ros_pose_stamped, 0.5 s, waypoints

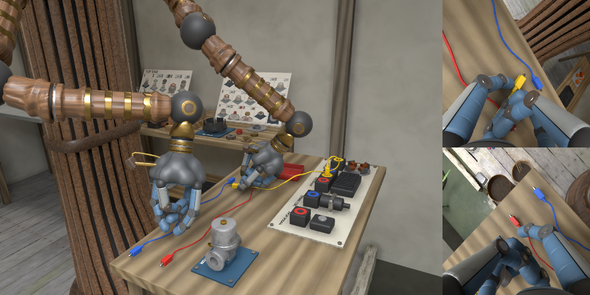R 542 -324 881, 1 -34 -94, -1 94 -34, 0, tips 0 32 117, 17 0 178, 1 -8 151, -17 0 178. L 519 69 816, -62 -16 -77, -74 -20 64, 0, tips 0 -32 116, 20 1 178, 0 9 151, -19 2 178. Base. Camera 1027 -839 1323, -51 79 -34, 85 53 -5
right_pose: {position: {x: 0.5418, y: -0.3241, z: 0.8811}, orientation: {x: -0.005, y: 0.985, z: -0.171, w: 0.002}}
right_gripper: {position: 0.0000}
right_thumb: {thumb_x: 0.0000, thumb_y: 0.0324, thumb_z: 0.1168}
right_index: {index_x: 0.0170, index_y: -0.0005, index_z: 0.1783}
right_middle: {middle_x: 0.0006, middle_y: -0.0079, middle_z: 0.1509}
right_ring: {ring_x: -0.0171, ring_y: 0.0004, ring_z: 0.1783}
left_pose: {position: {x: 0.5190, y: 0.0689, z: 0.8157}, orientation: {x: 0.746, y: -0.571, z: -0.210, w: 0.270}}
left_gripper: {position: 0.0000}
left_thumb: {thumb_x: 0.0000, thumb_y: -0.0318, thumb_z: 0.1163}
left_index: {index_x: 0.0196, index_y: 0.0013, index_z: 0.1776}
left_middle: {middle_x: -0.0001, middle_y: 0.0089, middle_z: 0.1509}
left_ring: {ring_x: -0.0194, ring_y: 0.0016, ring_z: 0.1780}
base: {forward: 0.0000, left: 0.0000, turn_left: 0.000}

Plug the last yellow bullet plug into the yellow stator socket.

right_pose: {position: {x: 0.5418, y: -0.3241, z: 0.8810}, orientation: {x: -0.005, y: 0.985, z: -0.171, w: 0.002}}
right_thumb: {thumb_x: 0.0000, thumb_y: 0.0339, thumb_z: 0.1214}
right_index: {index_x: 0.0169, index_y: -0.0005, index_z: 0.1784}
right_middle: {middle_x: 0.0001, middle_y: -0.0191, middle_z: 0.1410}
right_ring: {ring_x: -0.0171, ring_y: 0.0005, ring_z: 0.1782}
left_pose: {position: {x: 0.5179, y: 0.0691, z: 0.8136}, orientation: {x: 0.746, y: -0.572, z: -0.209, w: 0.270}}
left_thumb: {thumb_x: 0.0000, thumb_y: -0.0341, thumb_z: 0.1214}
left_index: {index_x: 0.0146, index_y: 0.0002, index_z: 0.1785}
left_middle: {middle_x: 0.0000, middle_y: 0.0213, middle_z: 0.1386}
left_ring: {ring_x: -0.0147, ring_y: -0.0004, ring_z: 0.1785}
